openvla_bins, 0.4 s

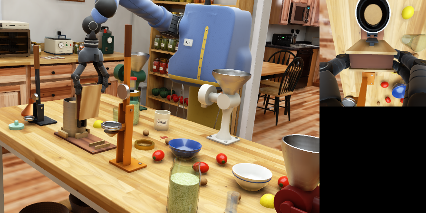R -297 -76 1579, -8 96 25, 71 -13 70, 88, tips 0 -57 176, 15 51 178, -15 55 178. Base. Camera 591, 8 -96 -25

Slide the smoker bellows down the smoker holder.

123 132 132 128 131 129 122 128 128 128 128 128 128 128 128 128 128 128 128
